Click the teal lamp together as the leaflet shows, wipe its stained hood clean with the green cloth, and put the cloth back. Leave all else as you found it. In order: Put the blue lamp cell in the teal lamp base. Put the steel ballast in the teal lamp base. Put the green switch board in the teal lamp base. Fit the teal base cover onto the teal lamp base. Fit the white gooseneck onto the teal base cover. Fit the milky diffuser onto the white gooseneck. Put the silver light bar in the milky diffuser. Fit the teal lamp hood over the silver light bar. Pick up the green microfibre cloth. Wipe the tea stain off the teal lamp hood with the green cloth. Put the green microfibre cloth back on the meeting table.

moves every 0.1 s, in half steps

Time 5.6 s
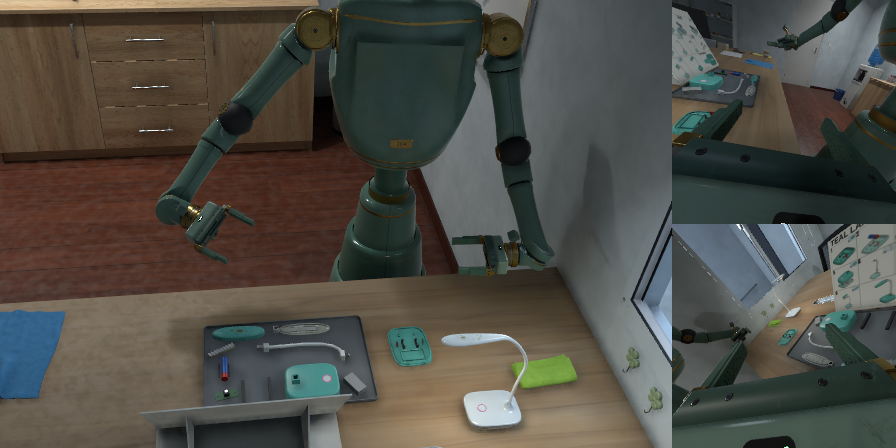C539 R452814609586507450452540422110e443766679 L595835628400508499499501600110e633783681

hold
hold
L500502500499502496500
L499504496497504492500
L498508494494508489500
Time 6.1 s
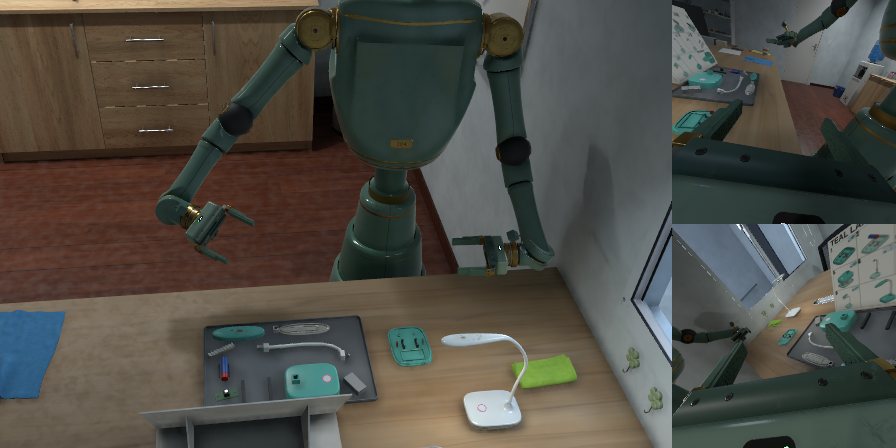C539 R452814609586507450452540422110e444766679 L595836627401511500501502600110e633783680

L497510491492510484500
L498514488490514478500
L499518485486516473500
L502520482482518466500e511492490
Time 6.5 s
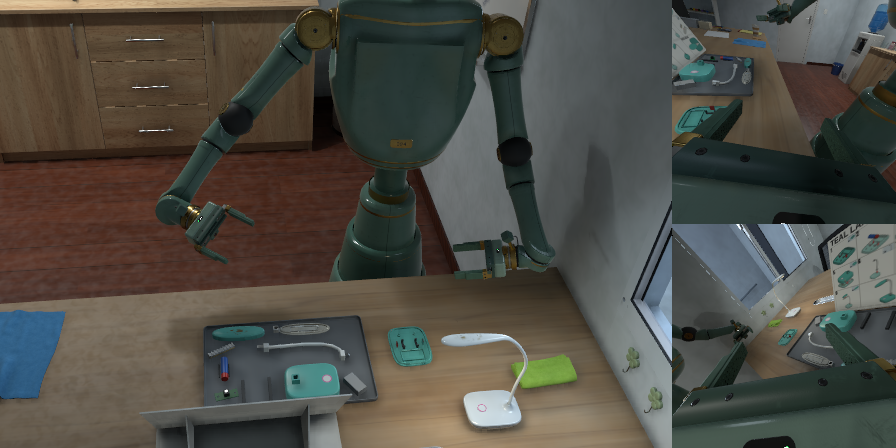C539 R452814609586507450452540422110e444766679 L594839625404527509512510599110e633782677

L507522476479520463500e514490486
L513526470475524458500e510490481
L518526462469526454500e510488480
L525524455464530451500e510486480
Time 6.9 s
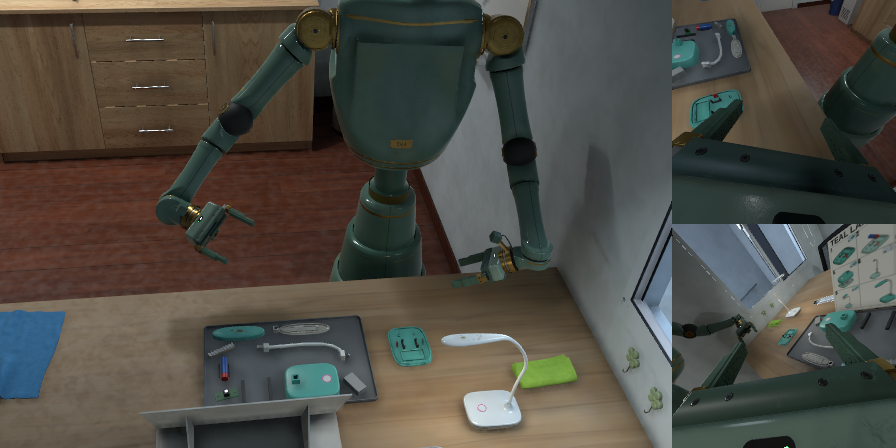C539 R452814609586507450452540422110e444766679 L596845618420557517534521591110e635779673

R501498502 L529518445457532449500e511484477
L534512433452536447500e512484479
L536502422444540443500e513482476
L534490410440544443500e514480478
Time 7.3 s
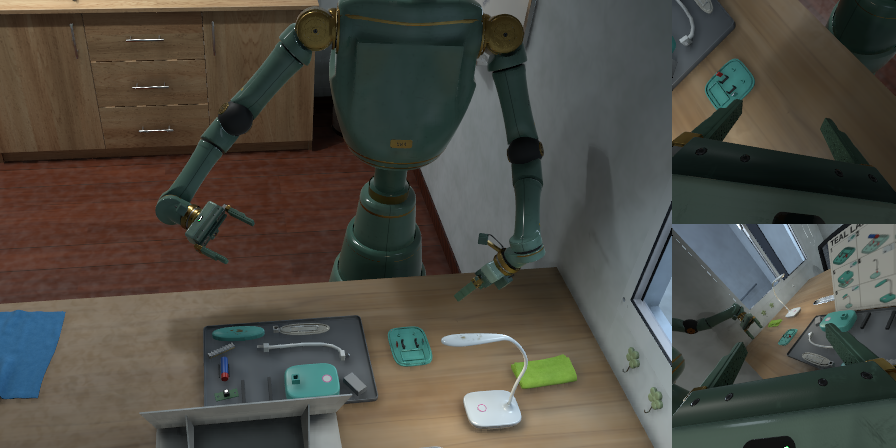C539 R452814609586507450451540422110e443766679 L603848604453588507568531566110e637775667

L530472398434550445500e515478476
L518454390430556444500e515478478
L501434389427562443500e515476478
L480416395426568446500e518474479
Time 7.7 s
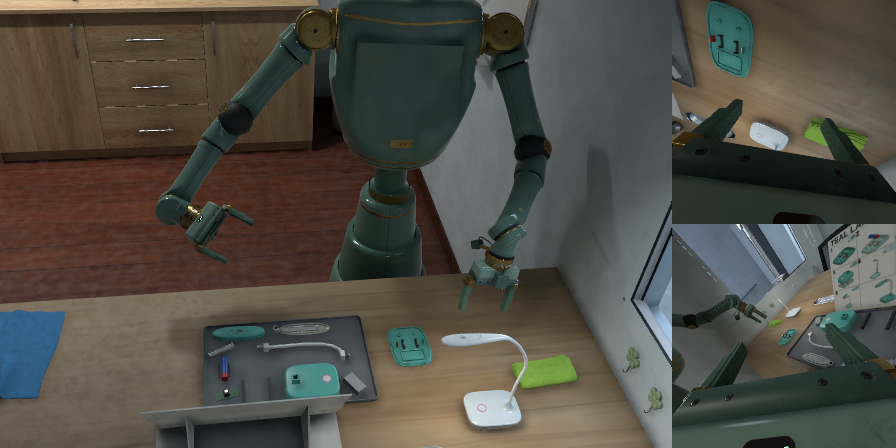C539 R452814609586507450452540422110e443766679 L607838580489595470598516514110e640770662

L454404406425574448500e518474479
L429396423423582449500e521472480
L402390450423586451500e521470480
L379386475426584458500e518470479
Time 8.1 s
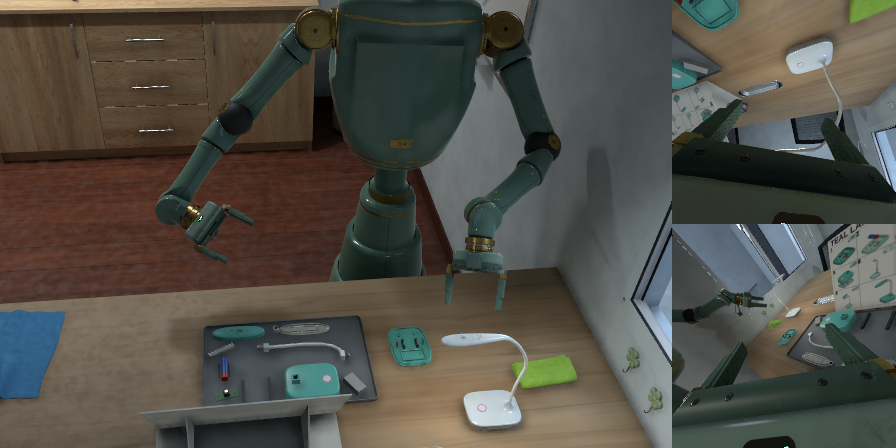C539 R452814609586507450452540422110e443766679 L592816564488567427585470457110e644764657

L361374490428582470500e510466473
L349360500429578485500e503458465
L346348514436576499500e494450458
L349352534448576503500e489446457
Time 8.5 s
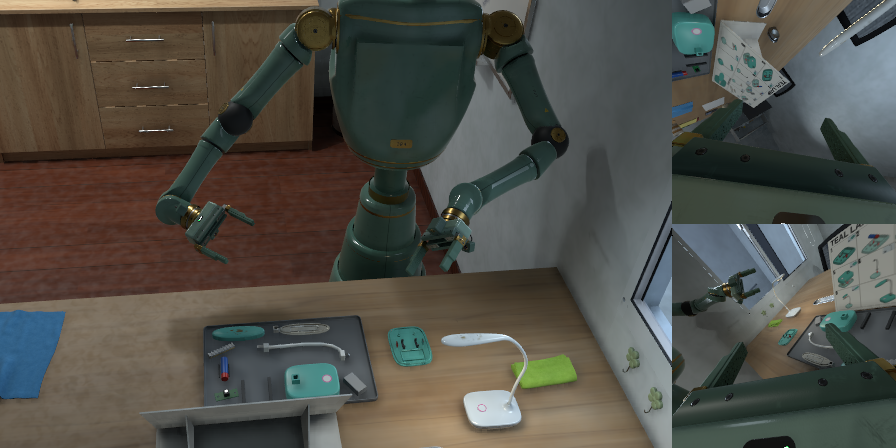C539 R452814609586507450452540422110e443766679 L559787564446529421547432443110e645754649

L361368557457578498500e485442457
L378398581464580489500e484440461
L402434594471576476500e483438464
L429468595475572466500e484436467
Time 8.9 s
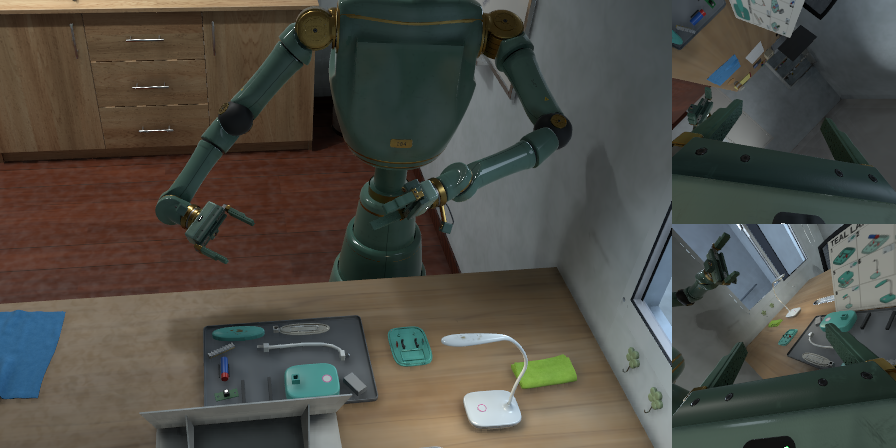C539 R452814609586507450452540422110e444766679 L533765579411517457508415449110e641740640

L456498592479566452500e483434470
L484516576483556447500e483434474
L512532553485544440500e482436479
L536538530484532436500e483436483
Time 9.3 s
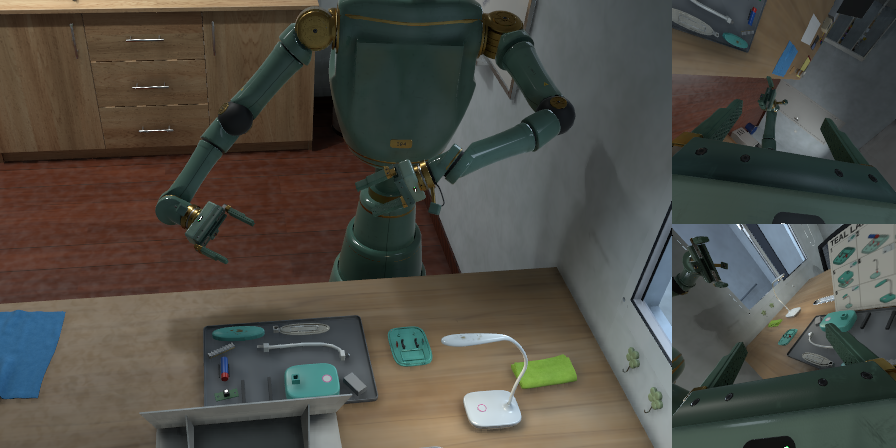C539 R452814609586507450452540422110e443766679 L529768596414550492454417469110e638726634

L554536509483522434500e483436487
Re501498497 L569528491483512434500e483438489
L578516475482502436500e485440493
L580504463481496441500e483444495
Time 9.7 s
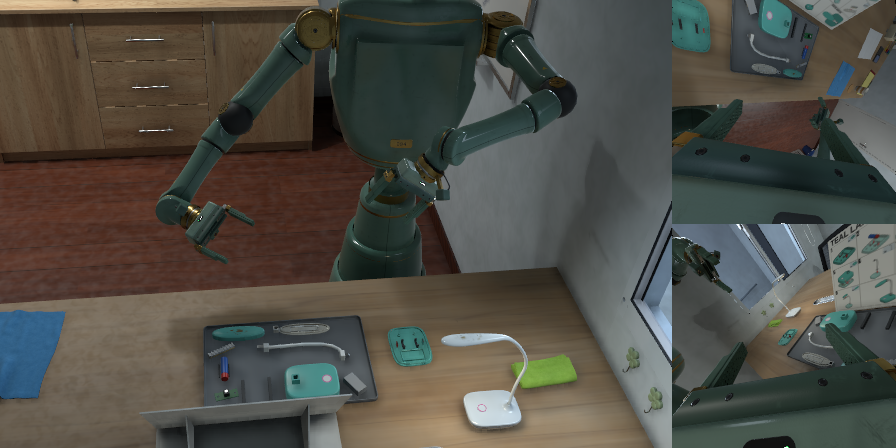C539 R452814609586507450452540422110e443766679 L544775594447584490417446486110e635713632

L580490457479490446500e484446497
L579480453476486451500e487450498
L575470455476484455500e485454501
L568464457478482461500e486458503
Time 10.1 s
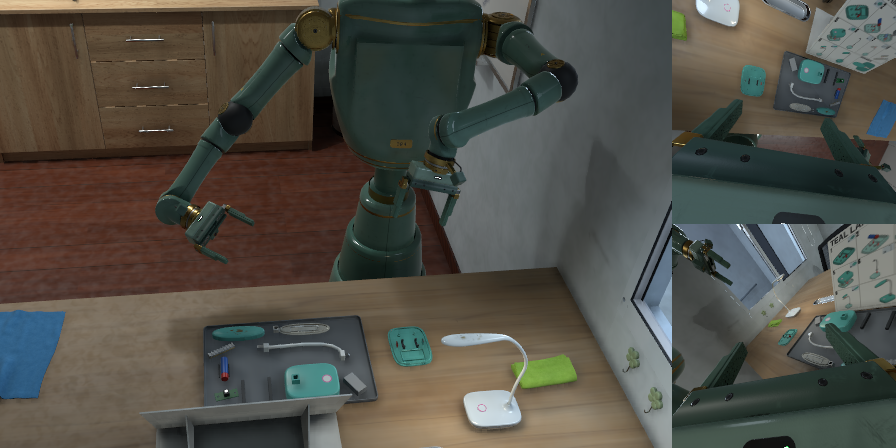C539 R452814609586507450451540422110e443766679 L562772584483594472404478485110e633702632

L558462460479482469500e488466502
L549460466481484475500e491470503
L541462473482486479500e491474503
L533468480486488484500e492480503
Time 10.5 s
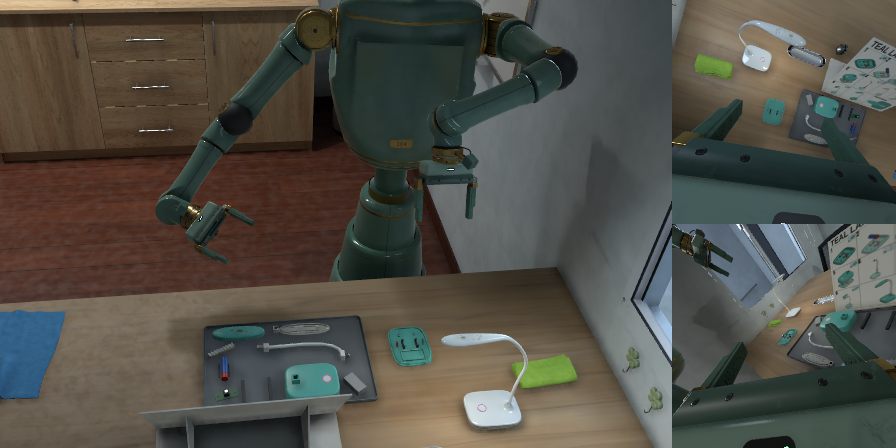C539 R452814609586507450452540422110e443766679 L574764576507590457403495476110e631696633

L523474486490490489500e494486502
L514482491491494493500
L507492495
hold
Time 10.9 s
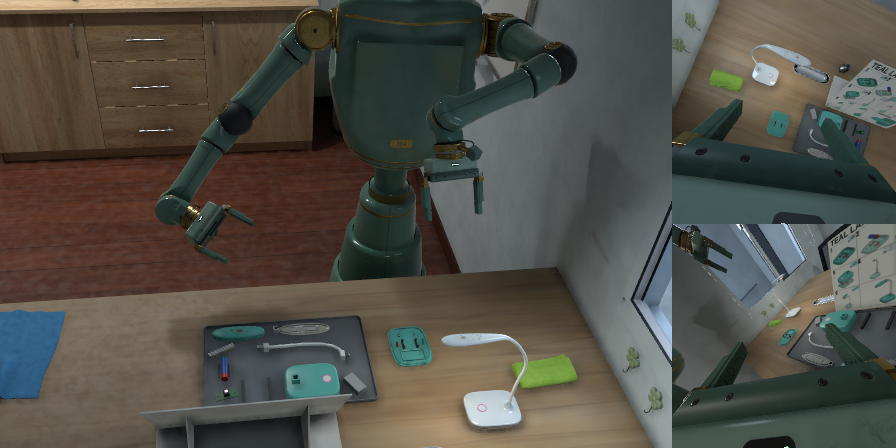C539 R452814609586507450452540422110e443766679 L577760574514587452404500472110e631693633

hold
R500476500 L488498479500498500461
R500448500 L475496454499498498460
R499424503 L464496434499500498460
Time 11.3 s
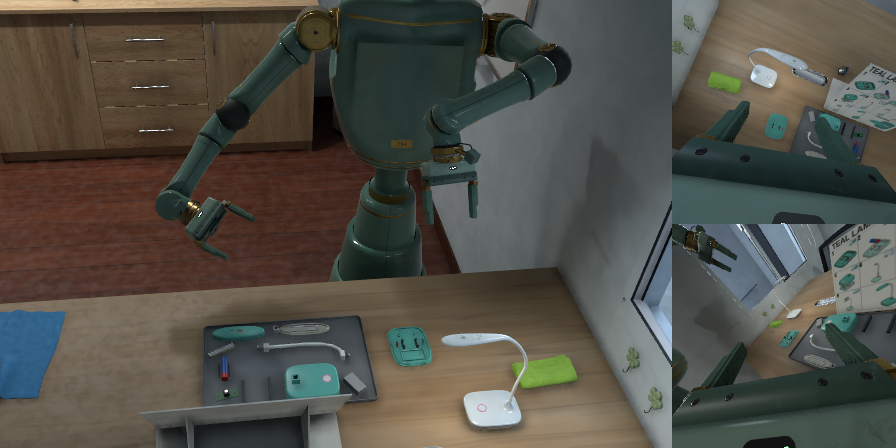C539 R452809609586508450451540422110e440765686 L575759569515587452404500470076e626694632

R501406502 L458498423500500500460
R503396501 L463500430500500500463
R501396502 L473502448
R501394504 L486502473
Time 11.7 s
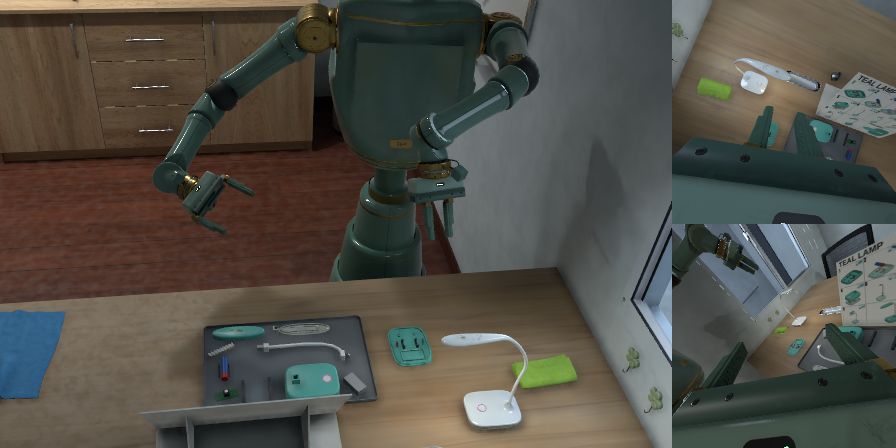C539 R452788609586508450451540423110e431759700 L567759554516587453404501470031e609701630

R501394504e474468528 L495500493
R503394501
R503394501
R501396502499498498500
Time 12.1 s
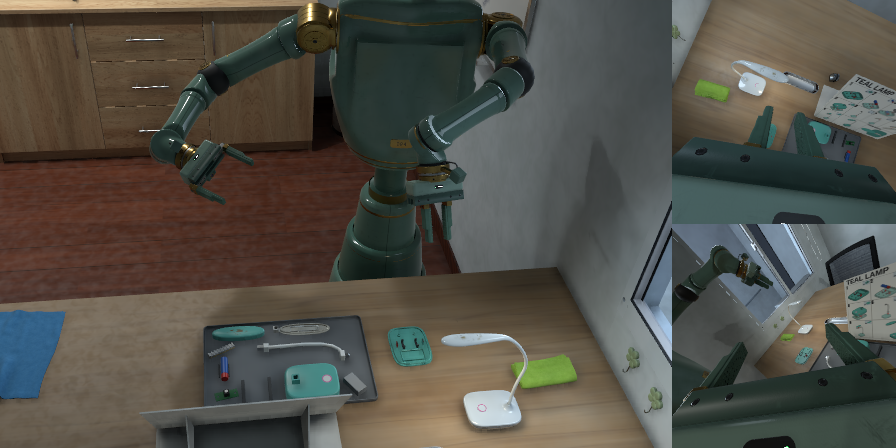C539 R452764609586508449451540423110e426750706 L567759553515587452404501471031e608702630

R501398502 L500500500
R501398502
R503402501
R503418501
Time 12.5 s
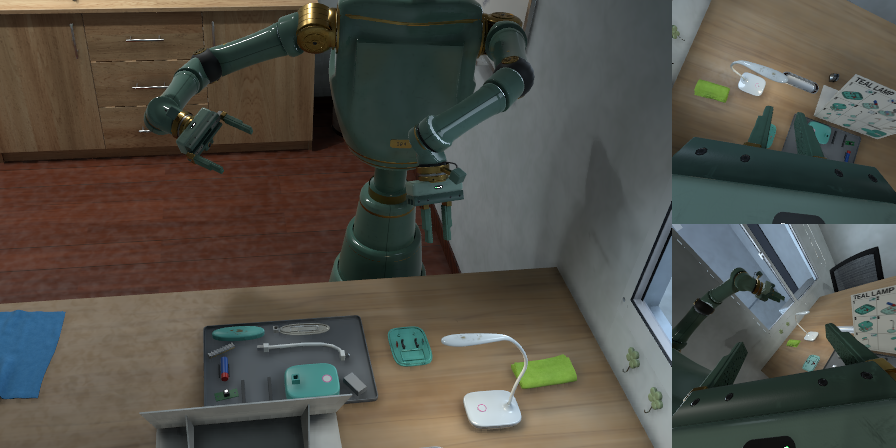C539 R452742609586508450451540422110e422742707 L567760553515587452404501471031e608702630

R500442500
R500468500
hold
R501498502
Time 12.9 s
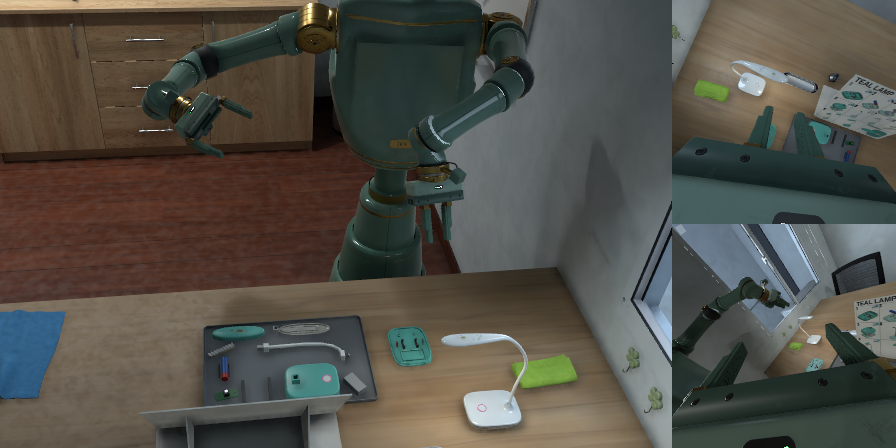C539 R452734609586507450451540422110e421740707 L567760553515587452404501471031e608702630

hold
hold
B500497499
B500493499
B500488498
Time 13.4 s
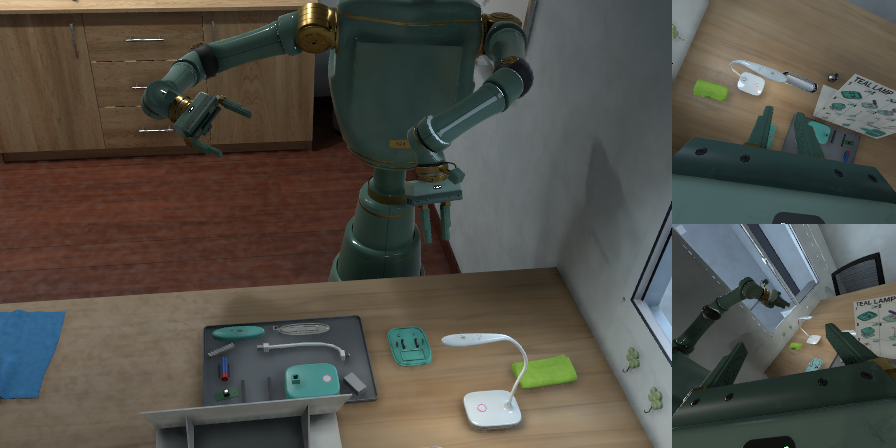C539 R451734609586507450451540422110e419740707 L565760553515587452404500471031e606702630

B500483496
B500479495
B500475495
B500470494
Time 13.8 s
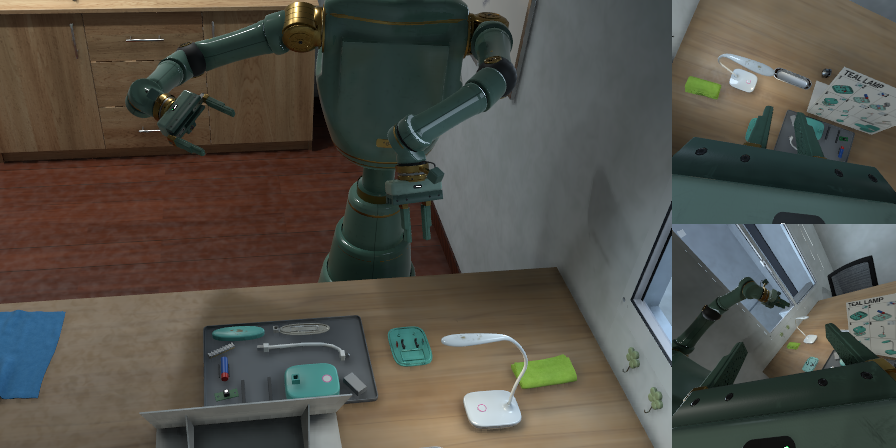C539 R440734611585507449450540423110e410740709 L554760552514587452404501472031e596702630

B500466493
B500463492
B500461491
B500458491
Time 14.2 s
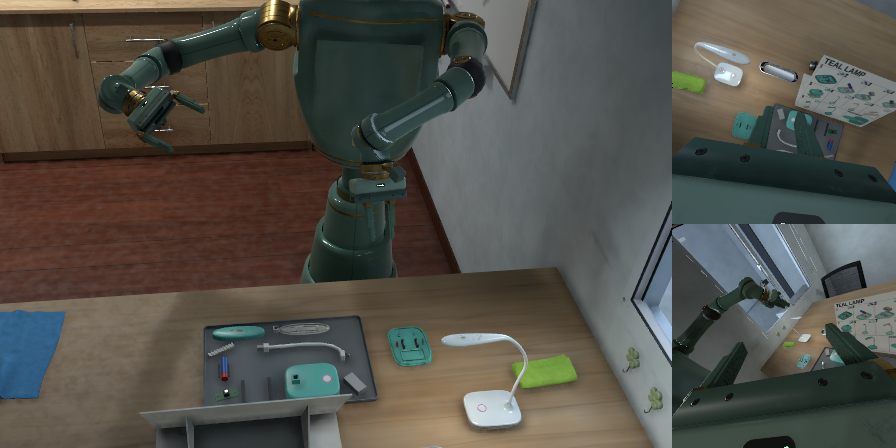C539 R421734613584507446448540424110e394740712 L533760552513587452403501475031e577702628

B500455491
B499454491
B499454490
R501498502 B500453490
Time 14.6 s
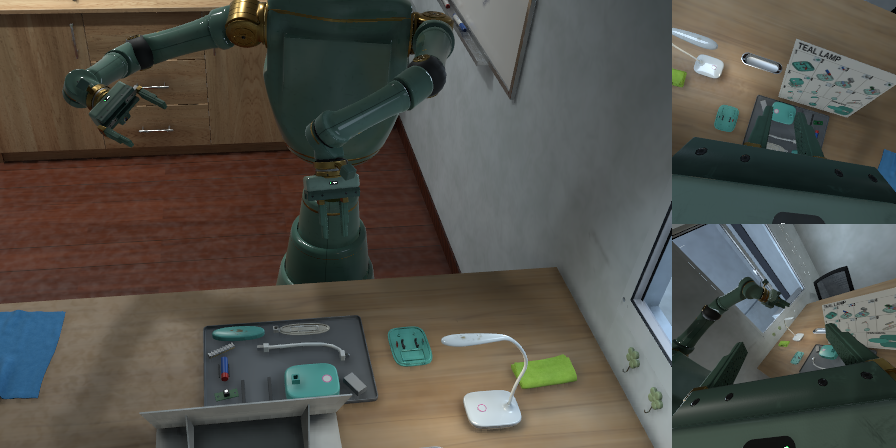C539 R398734617583507444446540426110e374740717 L508760553512587451403501477031e555702628

B500453490
B500454490
B500456491
B500457491
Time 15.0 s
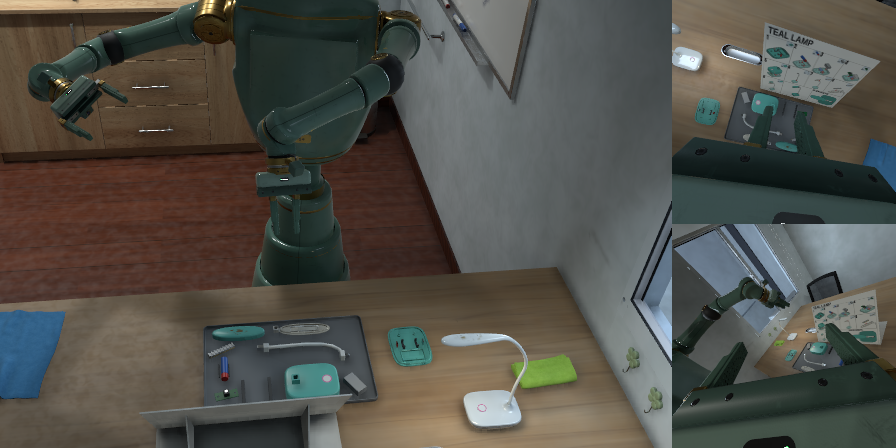C539 R375734622581507442444540428110e353740722 L483760554511587451402501480031e532702627

B500459491
B500462492
B499466493
B499469493
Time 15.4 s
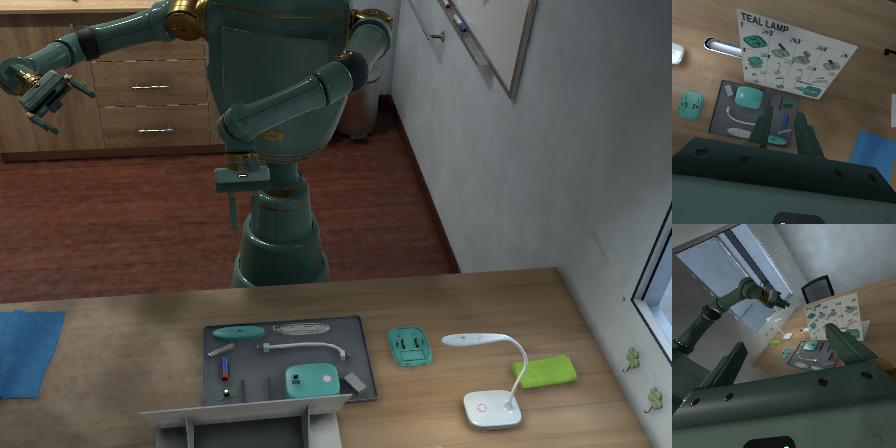C539 R355735626579507440442540429110e337740727 L462760556509587451401501483031e512702628

B500473494
B500477496
B500481496
B500487497
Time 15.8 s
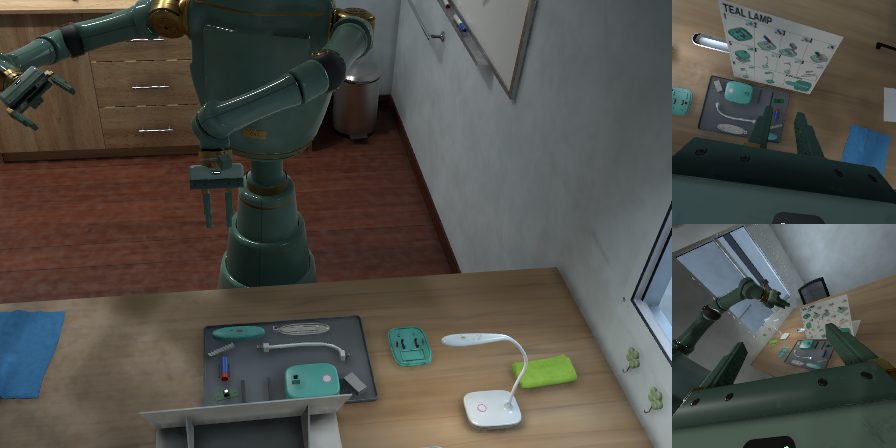C539 R343734629578507438441540430110e326740730 L449760557509587451401501484031e500702629

B500492498
hold
hold
hold
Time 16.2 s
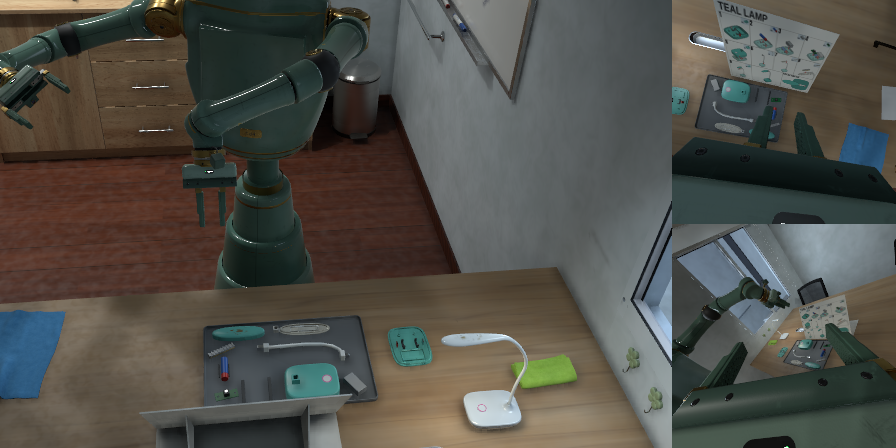C539 R341734630578507438441540430110e324740731 L447760558508587451401501485031e498702629

hold
hold
hold
R503502501 L503502501
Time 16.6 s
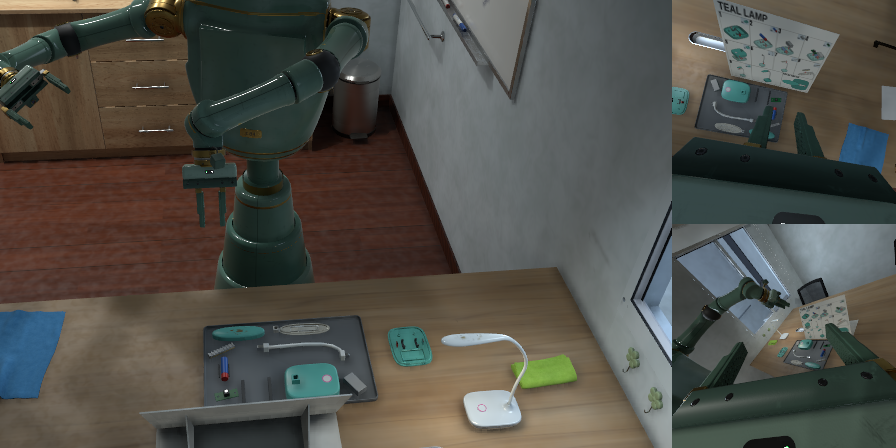C539 R341734630578507438441540430110e324740731 L446760558508587451401501485031e498702629

R502508499e502514499 L502508499e500508500
R500516500e503524497 L500516500e499518498
R498522501e501532497 L498524501e501524497
R500528500e501536497 L500528500e503528497
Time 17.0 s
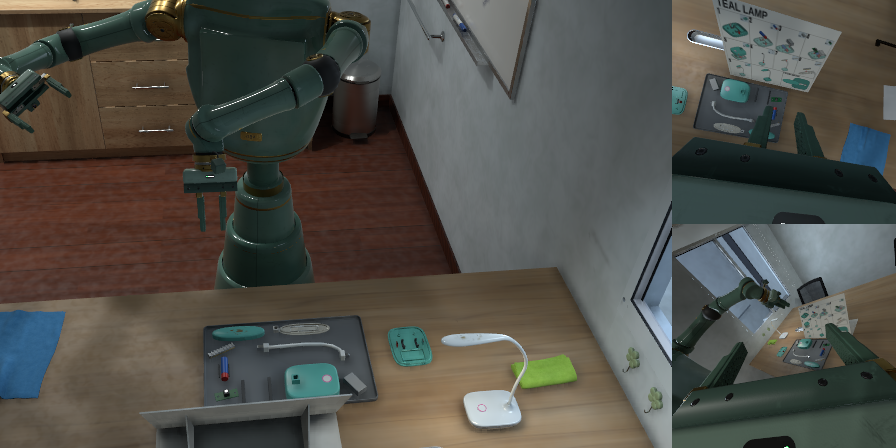C539 R341738630578507438441540430110e325744730 L447763558508587451401501485031e498705628

R502536499e503544497 L503534501e504534494
R503540501e503546497 L502540499e504536494
R501546502e504548499 L500548500e502542493
R500548500e504548499 L500548500e502542493
